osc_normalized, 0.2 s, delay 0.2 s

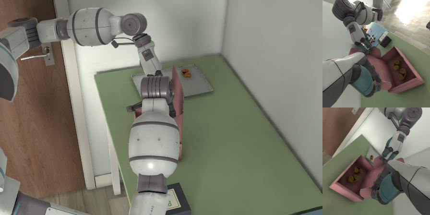R 603 223 206, 34 -3 -94, 9 100 0, 0, tips 23 38 153, 30 55 152, 6 60 154. L 604 414 205, 34 4 -94, -15 99 -1, 5, tips 22 -39 152, 30 -56 152, 6 -73 151. Base. Camera 361 -823 1154, 15 75 -64, 98 -19 1

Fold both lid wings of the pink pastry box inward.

[0.000, 0.000, 0.000, 0.000, 0.000, 0.000, 1.00, 0.000, 0.000, 0.000, 0.000, 0.000, 0.000, 0.000, 0.000, 0.000, 0.000, 0.000, 0.000, 0.000, 0.000, 0.000, 1.00, 0.000, 0.000, 0.000, 0.000, 0.000, 0.000, 0.000, 0.000, 0.000, 0.000, 0.000, 0.000]
